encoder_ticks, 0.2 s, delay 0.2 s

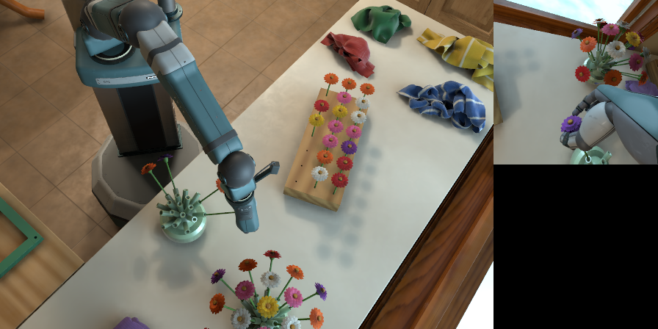R joints -26 50 68 54 29, 608 302 156, -50 8 -86, 87 -1 -50, 24, tips 15 19 124, 15 71 125, 7 44 67. Torso joints 618. Base. Camera 1047 192 1177, -49 11 -87, 18 98 3
1750,2613,2821,2667,2382,24,15,19,124,15,71,125,7,44,67,618,0,0,2048

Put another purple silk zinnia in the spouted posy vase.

1773,2590,2898,2612,2380,9,15,23,123,15,68,125,7,44,67,618,0,0,2048
